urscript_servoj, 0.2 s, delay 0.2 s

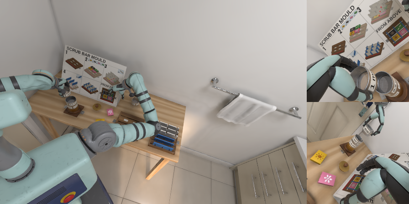R joints -14 60 51 115 137 -113 -1, 320 -473 147, 1 1 -100, 72 69 1, 69, tips 13 -2 105, 18 80 106, 3 80 106. L joints 118 11 -84 77 95 -67 74, 468 -228 180, 0 1 -100, -72 69 0, 51, tips 13 -7 105, 18 -71 105, 3 -70 105. Torso joints 192. Base. Camera -186 -141 893, 36 -53 -77, -62 -75 23
servoj([-0.2393, 1.0515, 0.8875, 2.0063, 2.3901, -1.9729, -0.0161]) # right
rq_move(35) # right
set_thumb([0.013, -0.002, 0.105]) # right
set_index([0.018, 0.080, 0.106]) # right
set_middle([0.003, 0.080, 0.106]) # right
servoj([2.0645, 0.1981, -1.4630, 1.3416, 1.6588, -1.1650, 1.2859]) # left
rq_move(93) # left
set_thumb([0.013, -0.007, 0.105]) # left
set_index([0.018, -0.071, 0.105]) # left
set_middle([0.003, -0.070, 0.105]) # left
set_torso([0.192])
set_base([0.000, 0.000, 0.0000])

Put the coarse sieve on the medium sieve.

servoj([-0.2276, 1.0771, 0.8941, 1.5981, 2.5581, -2.2287, -0.3682]) # right
rq_move(36) # right
servoj([2.0586, 0.1668, -1.4571, 1.3491, 1.6356, -1.1413, 1.2704]) # left
rq_move(140) # left
set_thumb([0.014, -0.026, 0.103]) # left
set_index([0.017, -0.056, 0.104]) # left
set_middle([0.004, -0.064, 0.104]) # left
set_base([0.000, 0.000, -0.0001])
